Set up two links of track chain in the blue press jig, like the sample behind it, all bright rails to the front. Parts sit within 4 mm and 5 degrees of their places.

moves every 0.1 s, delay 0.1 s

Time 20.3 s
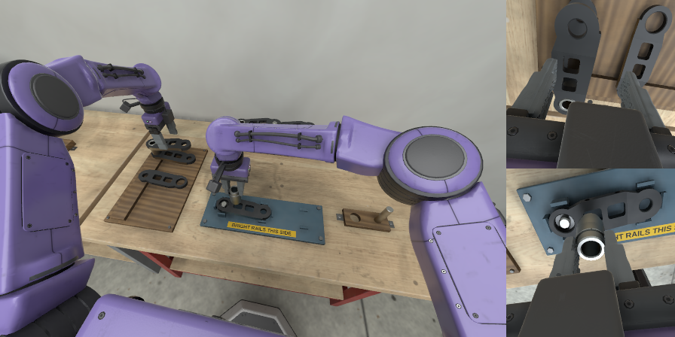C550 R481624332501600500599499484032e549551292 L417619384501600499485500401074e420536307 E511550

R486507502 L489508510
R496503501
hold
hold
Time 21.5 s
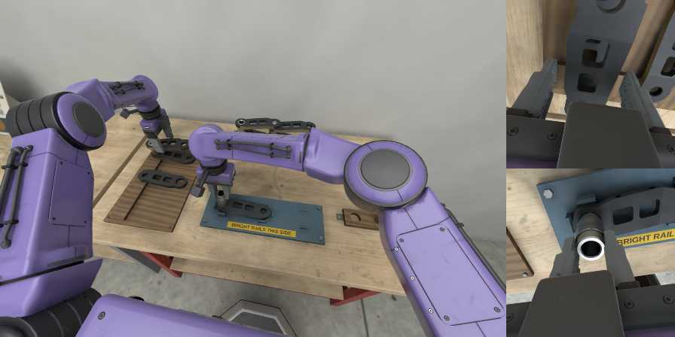C550 R470630332501600499599499484032e541556292 L408631391500600500485500401074e418548312 E511550

R500513499 L501504499500500500460
R500514499 L500501500500500500460
R500516499e502511502 L500501501500500500460
Re502510502 L500501501500500500490
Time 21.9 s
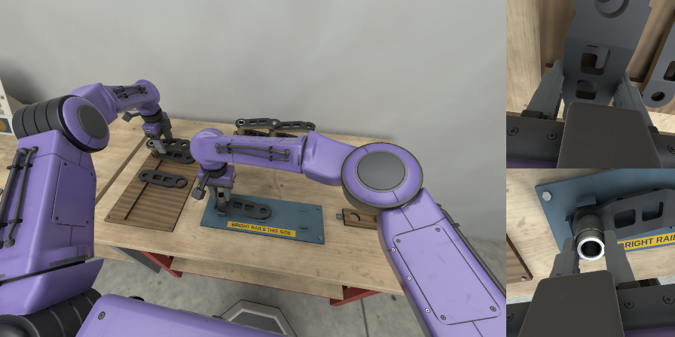C550 R470633333500600500599500484032e540557293 L408633391500600500485500401055e418550313 E511550

L500501501500500500490
L500501501500501500490
hold
hold
hold
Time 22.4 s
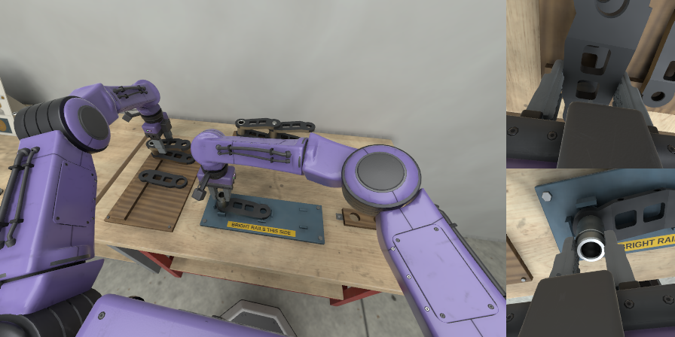C550 R469633333500600500599500484032e541559294 L408633391500600500485500401056e418550314 E511550

hold
R500506500 L500501501500500500500
R500500500
R500499500
R500500500499500500518
hold
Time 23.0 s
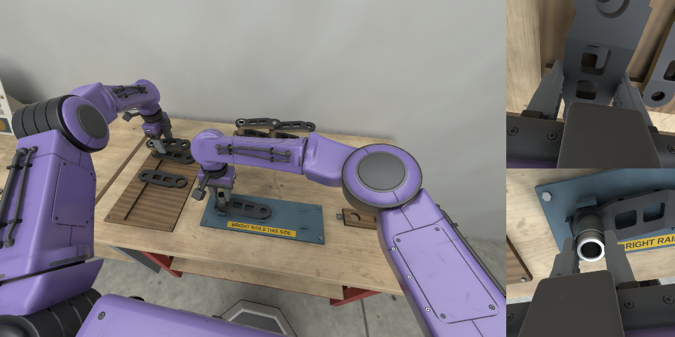C550 R470633333500600500599500484032e541558293 L408633391500600500485500401056e418550313 E511550

hold
R500499500
R500498500 L500500500
R500492500 L500495500
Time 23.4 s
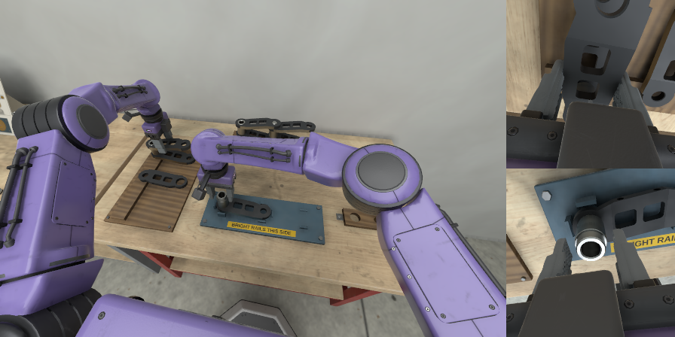C550 R470633333500600499599500484050e541558293 L408633391500600500485500401056e418550313 E511550

R502484500 L503489498
R508471499 L514482492
R518462497 L528474483
R537462494e536474497 L543468474
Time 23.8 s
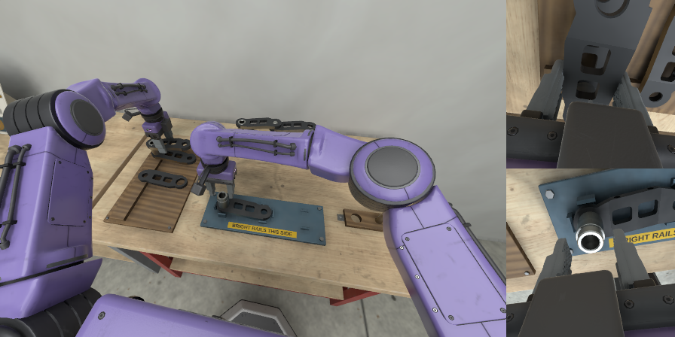C550 R472626332500600499599500484050e543555291 L411632388500600499485499401056e420547310 E511550

R554470491501499500488e551478497 L552462467
R565482490e560483495 L556465464
R568492491e560488492 L556470465
R567499492e560493488 L555477465
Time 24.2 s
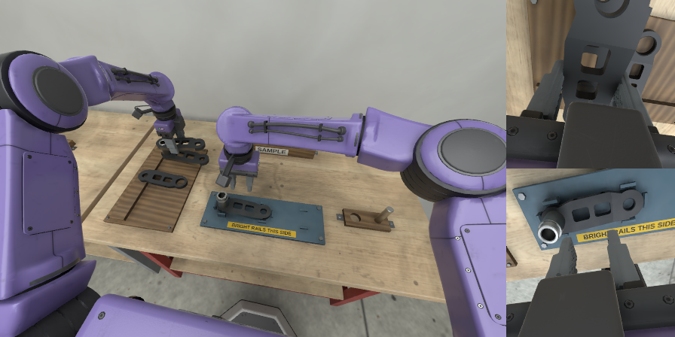C550 R489617331500600500599500485038e558546291 L428622378499600500485500401056e425531304 E511550

R567502492499500499500e558497485 L554479466
R568504491e557501482 L555478465
R569505490e555503478 L556477465
R569505491e553505475 L557478464
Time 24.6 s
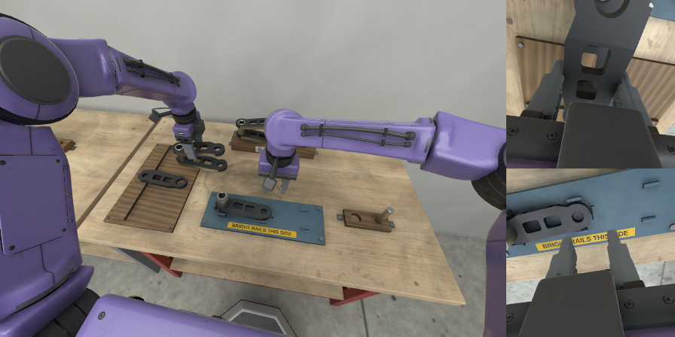C550 R510617328500600500599500485038e581544285 L446618368499600500485500401056e434520295 E511550

R568505491e550507472 L557479465
R567504492e548509469 L556480465
R568505492e545511466 L556480465
R568505492e542512464 L556481465
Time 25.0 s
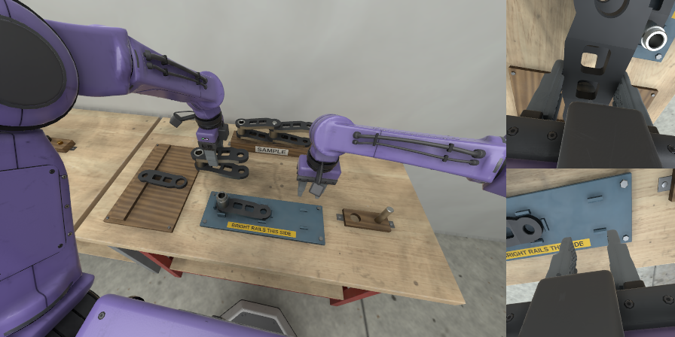C550 R534619326500600500599500485038e599547275 L465612356499600500485500401056e443514287 E511550

R568505491e538514463 L557482464
R568505491e535516462 L557486464
R568505491 L557490464e518497486
R568505492 L557495465e509501496
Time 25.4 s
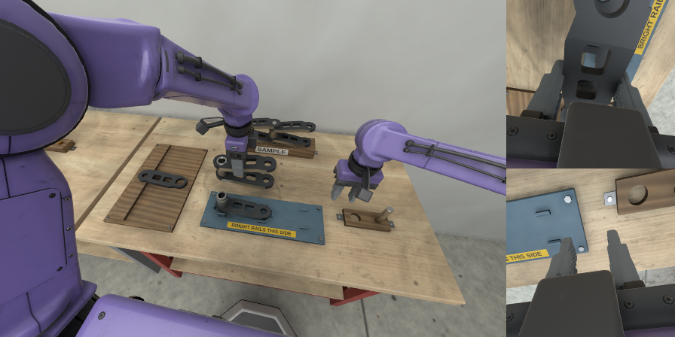C550 R562621324500600500599500485038e614552262 L488608342499600500485500401056e453511278 E511550

R567505492 L556501466e504505506
R564505493 L553511467e507509513
R561505493 L548522470e512513517
R548504494 L538534476e515518521
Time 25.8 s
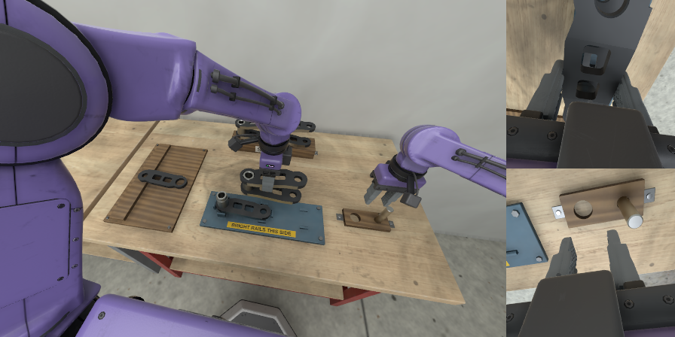C550 R585622322500600500599500485038e623558248 L507612330499600501485500401056e457512278 E511550

R533503495 L526540483500500499500e513522525
R517501498 L514535490e510520521
L505524495
L500509498
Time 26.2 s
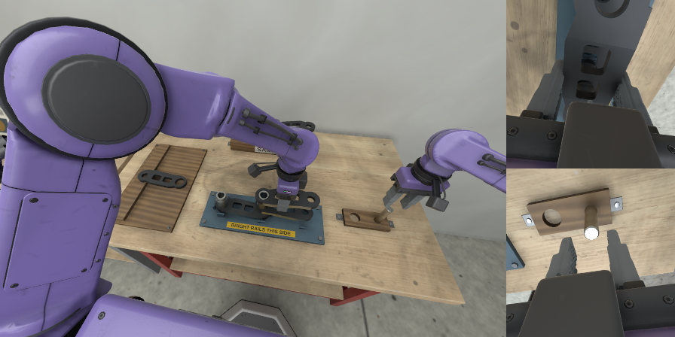C550 R597623320500600499599500485038e625561242 L516627325499600501485501401056e462519286 E511550

L499500499
hold
hold
hold
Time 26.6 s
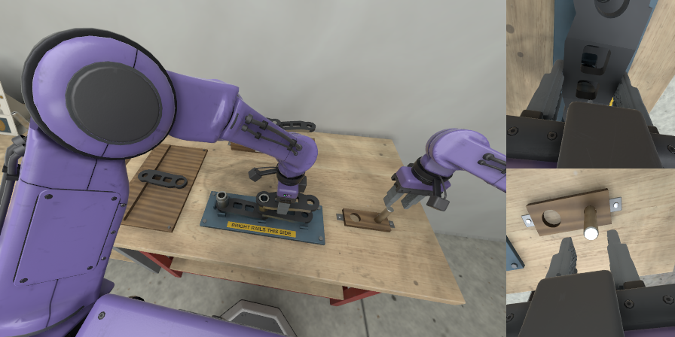C550 R597623320501600499599499485038e625561242 L517629325499600501485500401056e463521288 E511550

hold
R499499498
L499493498
hold
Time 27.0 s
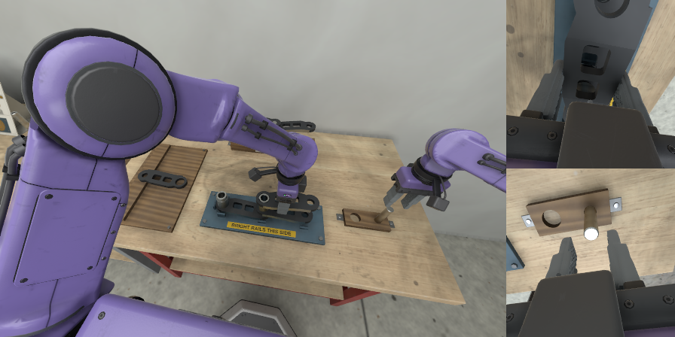C550 R597623320501600499599499485038e625561242 L517629325499600501485500401056e463521287 E511550

hold
hold
L500497499
L501500499499500499500
L501503499
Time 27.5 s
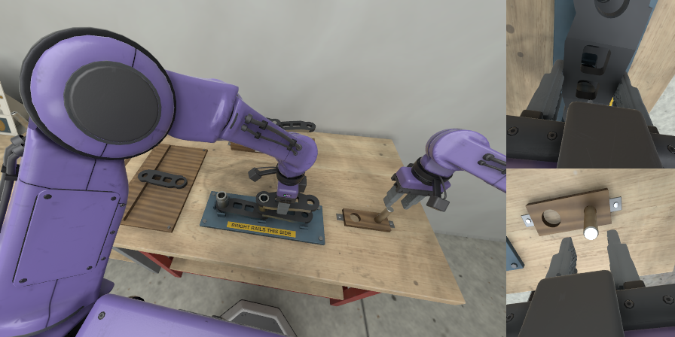C550 R597623320501600499599499485038e625561242 L517629325499600501485500401056e463521287 E511550

L500504499
L499504499
L499502498
L500499498
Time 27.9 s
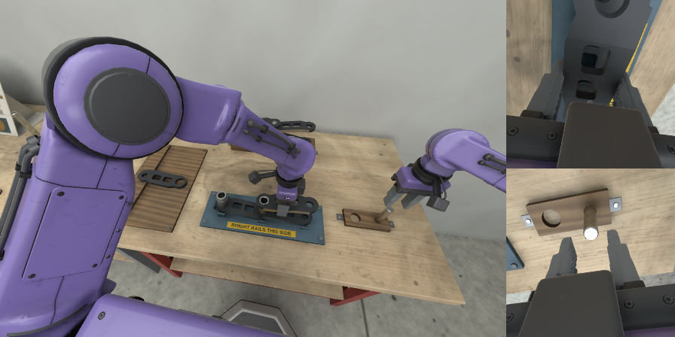C550 R597623320501600499599499485038e625561242 L517633325500600500485500401056e464523289 E511550

hold
hold
hold
L500500499500500500518
L500498499
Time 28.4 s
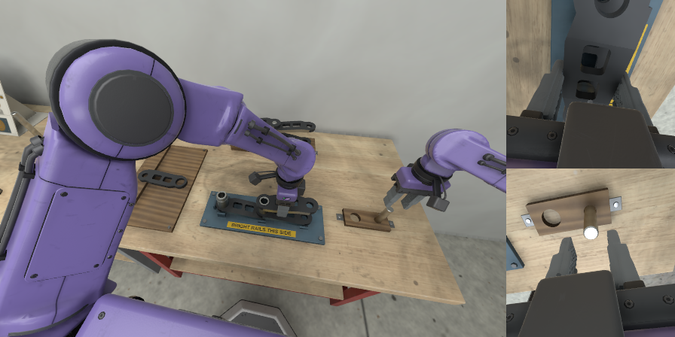C550 R597623320501600499599499485038e625561242 L517633325500600500485500401056e464523289 E511550

L500492499
L498485499
L495475501
L489468503
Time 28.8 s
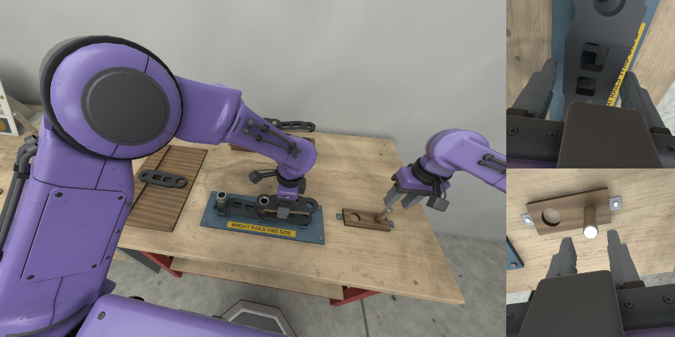C550 R597623320501600499599499485038e625561242 L517632325500600500485500401074e464522289 E511550

L474470508
L459478512500498500500
L452489516500489500500
L452496516500478500500
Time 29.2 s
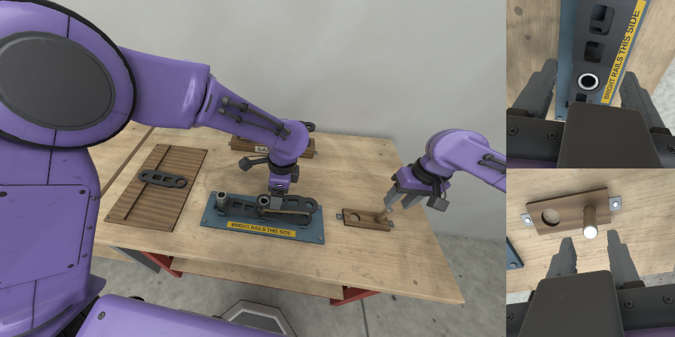C550 R597623321501600499599499485038e625561243 L509620327500600500486500401074e454516287 E511550

L456501515499466500500
L460503513499458500500
L462504512500454501500
L462505512500452501500
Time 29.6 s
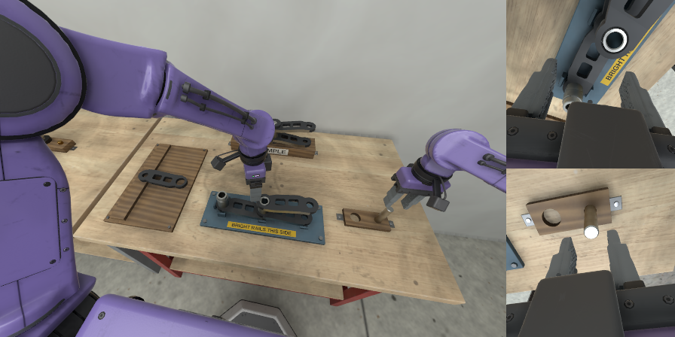C550 R597623320501600499599499485038e626561242 L493620333501600500522500402074e448513284 E511550

L461506513500452501500
L460507513500453500500
L459508514500453500500
L458508514500453500500
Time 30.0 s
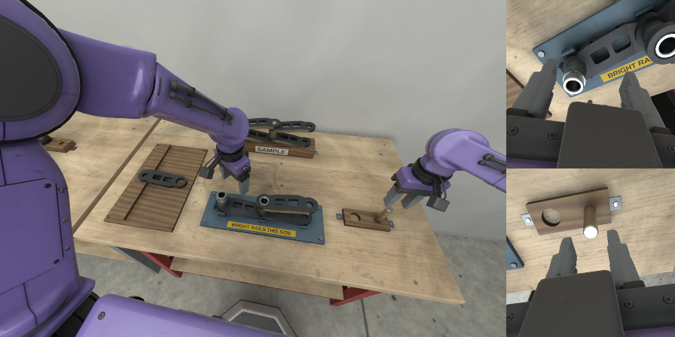C550 R597623320501600499599499485038e625561242 L479622337500600500574500432074e449512282 E511550

L456509515500453500500
L454510515500454501500
L453511515500453501500
L452511516500453501500
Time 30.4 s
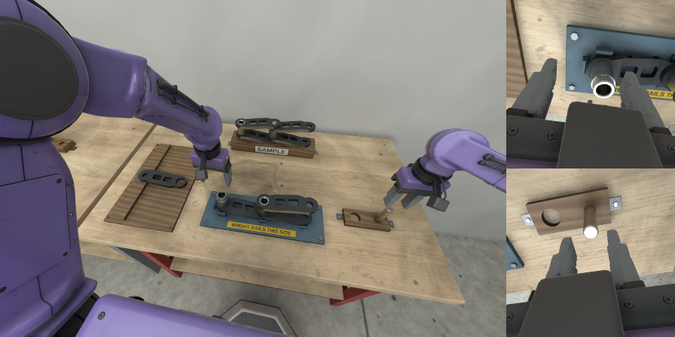C550 R597623320501600499599499485038e625561242 L463626343501600500599499486074e449513283 E511550

L452511516500453500500
L451511516500453500500
L449511516500453500500
L447512518500453501500
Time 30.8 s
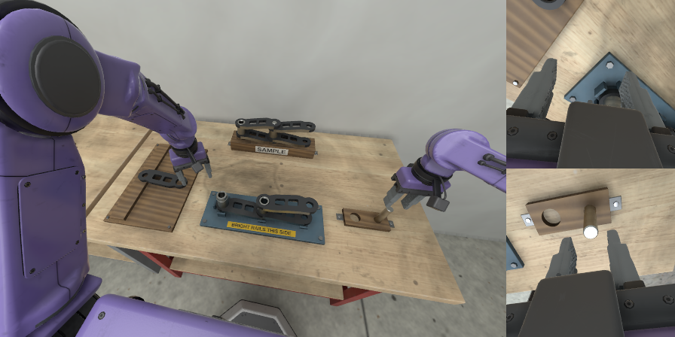C550 R597623320501600499599499485038e625561242 L448629348501600500593500537074e448516289 E511550

L445513518500454501500
L444513519500456501500
L445512518501460500500
L449511516501466500500
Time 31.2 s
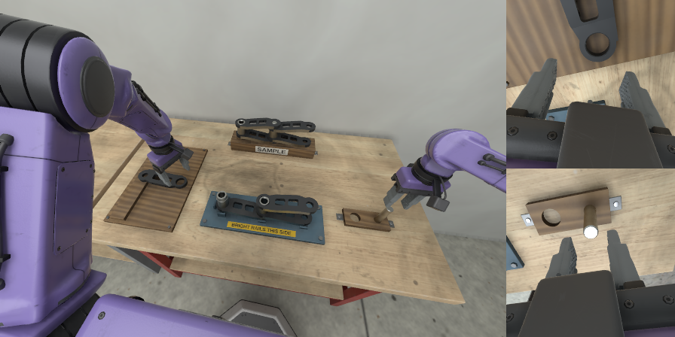C550 R597623320501600499599499485038e625561242 L426634355500600499550500586074e444522297 E511550

L461509512501476500500
L474506509500485501500
L487503505500492501500
hold
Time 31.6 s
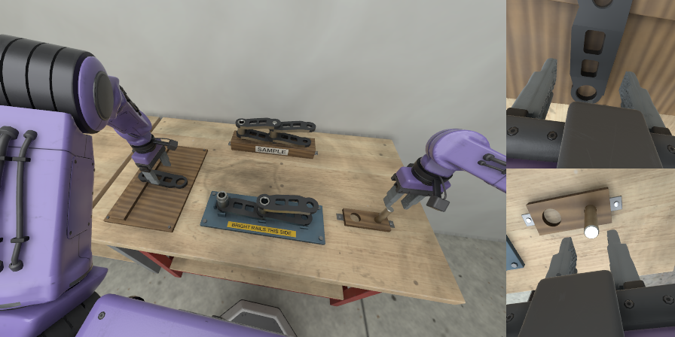C550 R597623320501600499599499485038e626561242 L411638360501600500518500598074e439528303 E511550

hold
hold
hold
hold
hold
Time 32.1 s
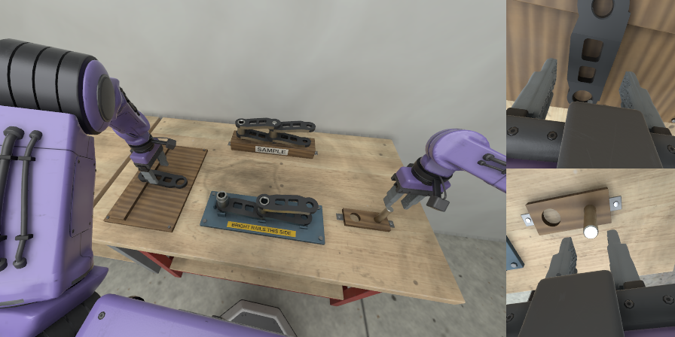C550 R597623320501600499599499485038e626561242 L409638360500600500515500599074e438528303 E511550

L501500500
L501501501
hold
hold
hold
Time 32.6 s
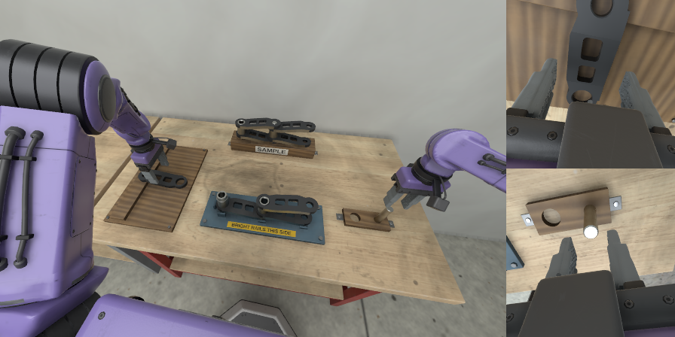C550 R597623320501600499599499485038e625561242 L409638360500600500515500599074e438529303 E511550

hold
L500506499
L499513499
L499520499
L499522499
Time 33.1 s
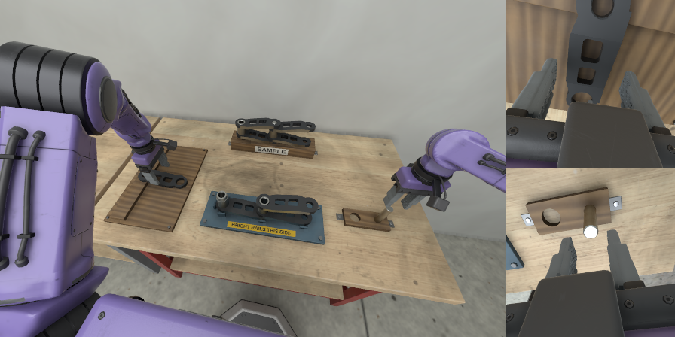C550 R597623320501600499599499485038e625561242 L409640360500600500515500599074e438530304 E511550

L499520499
L500514500
L500508500
hold
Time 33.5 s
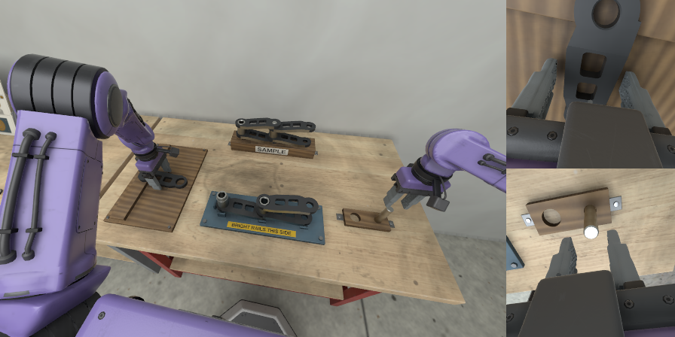C550 R597623320501600499599499485038e626561242 L409647360500600500515500599074e437534307 E511550

hold
hold
L500500500500501500460
L500500500500501500460
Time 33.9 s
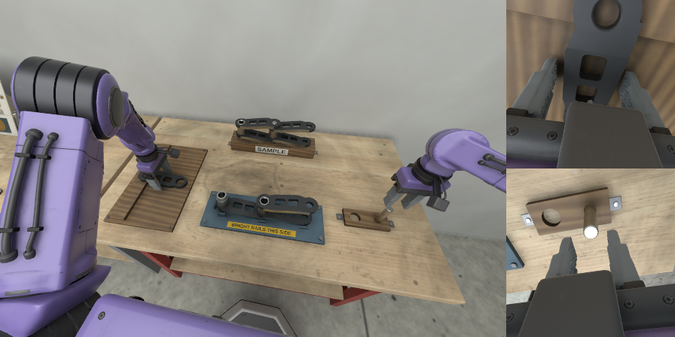C550 R597623320501600499599499485038e625561242 L409648360500600500515500599074e436534307 E511550

L500500500500500500460
L500500500500500500490
L500500500500500500490
L500500500500500500490
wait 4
L501494499
L504487498
L515478494e515484488
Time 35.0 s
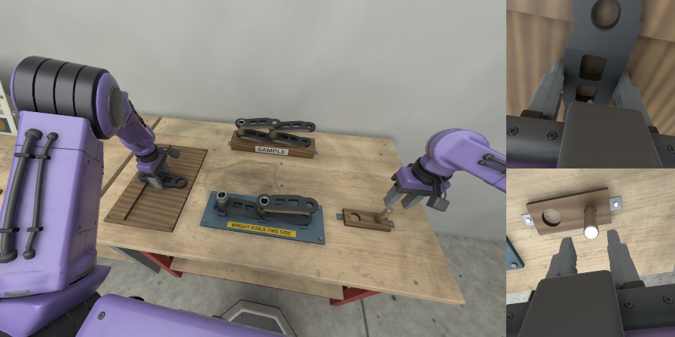C550 R597623320501600499599499485038e626561242 L410648360500600500516500599056e437534307 E511550

L528471489500501500500e523478482
L536470485500510500500e524476479
L538473485500521500500
L534479486500534500500
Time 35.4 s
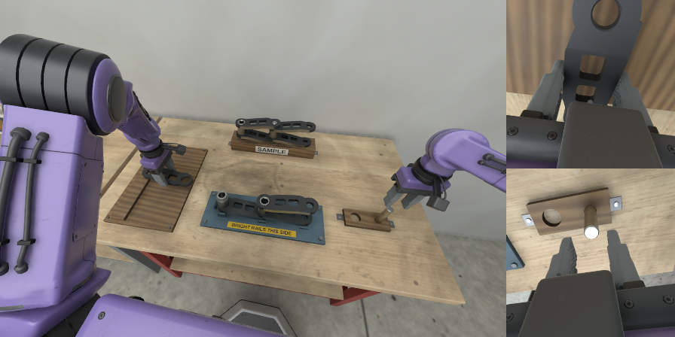C550 R597623320501600499599499485038e625561242 L419639356500600500522500597056e443527302 E511550

L530484488500542500500
L528486489500547500500
L528486489500549499500
L529485488500549499500
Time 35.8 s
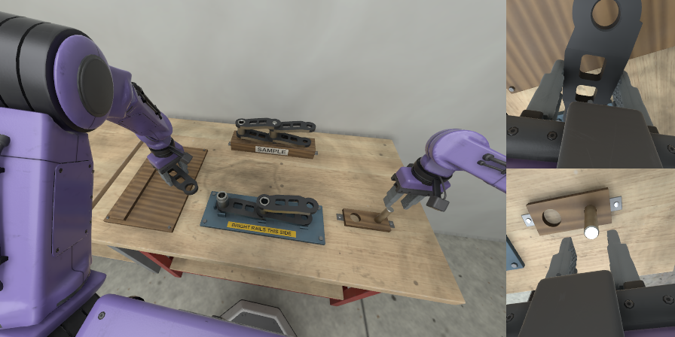C550 R597623320501600499599499485038e626561242 L430634352500600500568500573056e446520294 E511550

L530485488500548500500
L531485488500548500500
L532486487500548500500
L533485487500548499500
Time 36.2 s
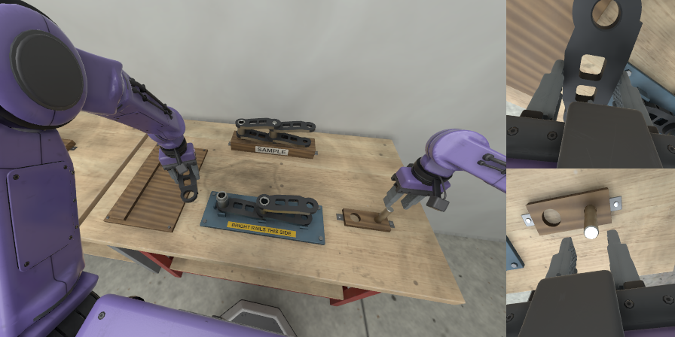C550 R597623320501600499599499485038e626561242 L441629348500600500598500520056e444515289 E511550

L533485486500548499500
L533485486500548500500
L532486486500548500500
L531487487500548500500
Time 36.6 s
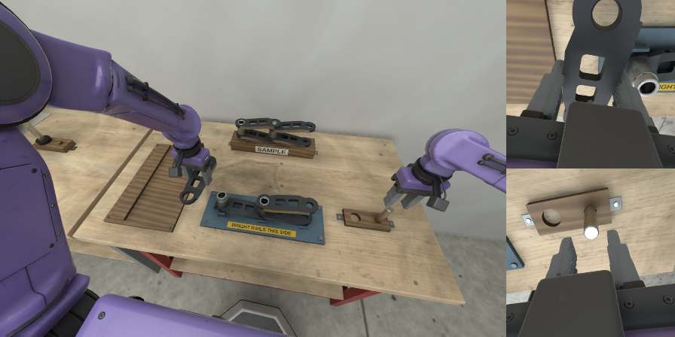C550 R597623320501600499599499485038e626561242 L453625343500600500591500459056e441512284 E511550

L529488489500548499500
L527490489500548499500
L526490489500548499500
L525491489500548499500
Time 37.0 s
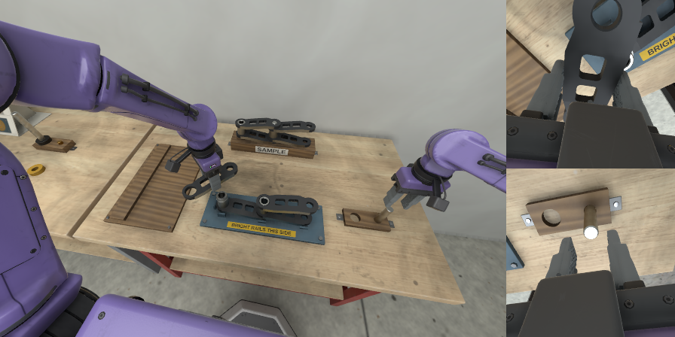C550 R597623320501600499599499485038e625561242 L463621339500600499551500414056e437510282 E511550

L526492489500547500500
L529493488500541500500
L534495487500533499500
L539502485500519499500
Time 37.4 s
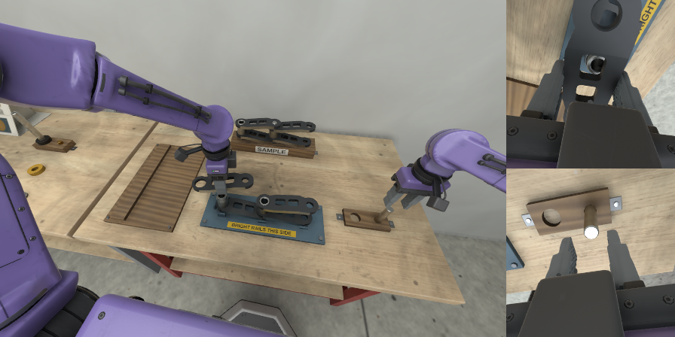C550 R597623320501600499599499485038e626561242 L473619335499600500496500400056e433511284 E511550

L540511484
L529517487500502500500
L516517492
L505511497
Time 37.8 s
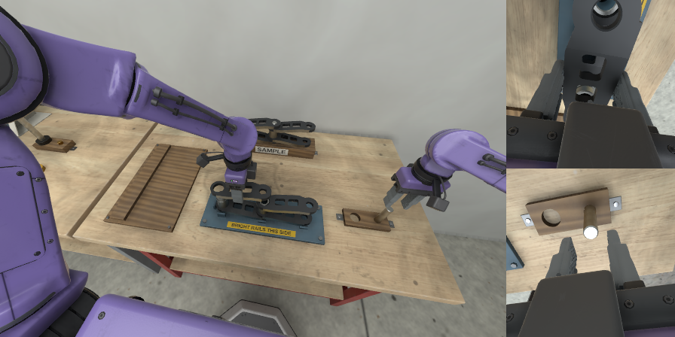C550 R597623320501600499599499485038e625561242 L485623330500600500484500401056e439513286 E511550

hold
hold
hold
hold
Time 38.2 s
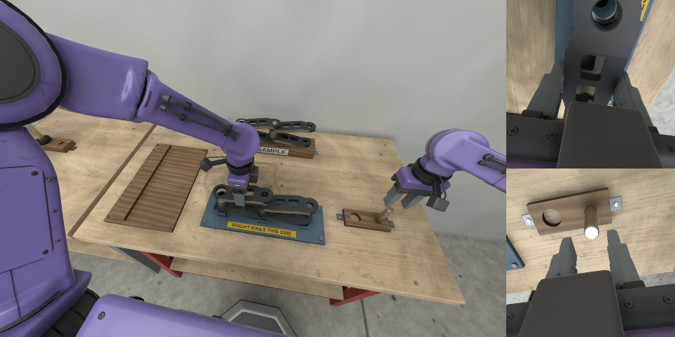C550 R597623320501600499599499485038e626561242 L486626330500600500484500401056e442514288 E511550

hold
hold
R500505500 L499501499
R500511499 L500504499501499500500
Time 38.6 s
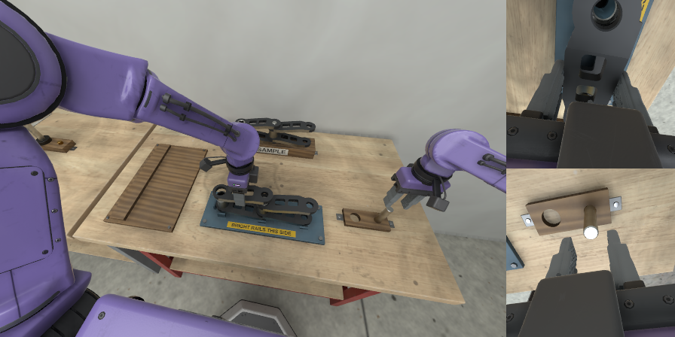C550 R597623320501600499599499485038e625561242 L486626330500600500484500401056e441514288 E511550

R500517499500500501500 L500506499
R500518499 L500506499
R501516500 L500506499
R500512499 L500507500
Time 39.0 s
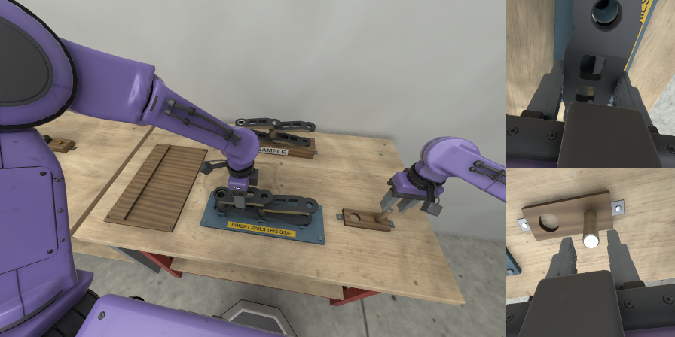C550 R597628320500600499599500485038e625562243 L486629330500600500485500401056e443515288 E511550

R499507499 L500506500
L499505500
L499502499
L500500499
